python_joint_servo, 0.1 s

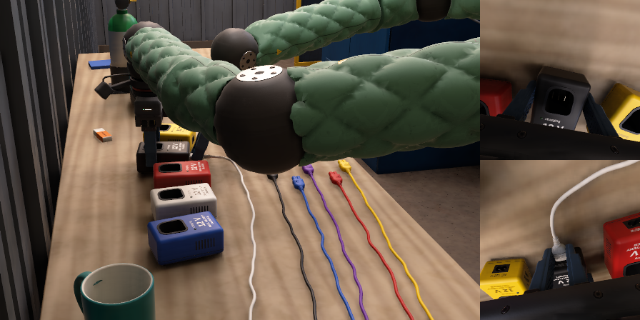R joints 85 11 -95 79 -106 66 -144, 892 185 31, 28 20 -94, -59 81 0, 18. L joints 78 33 -81 72 79 -89 -107, 963 235 32, 0 0 -100, 58 -81 0, 64. Torso joints 648. Camera 231 1052 479, 50 -77 -39, -84 -54 0
right.servo_j([1.475, 0.187, -1.663, 1.374, -1.857, 1.145, -2.513])
right.gripper.move(0.018)
left.servo_j([1.368, 0.583, -1.422, 1.255, 1.386, -1.546, -1.860])
left.gripper.move(0.064)
torso.move(0.648)

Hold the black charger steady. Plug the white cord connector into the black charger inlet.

right.servo_j([1.475, 0.187, -1.663, 1.372, -1.860, 1.140, -2.513])
right.gripper.move(0.000)
left.servo_j([1.366, 0.580, -1.418, 1.251, 1.396, -1.550, -1.871])
left.gripper.move(0.055)
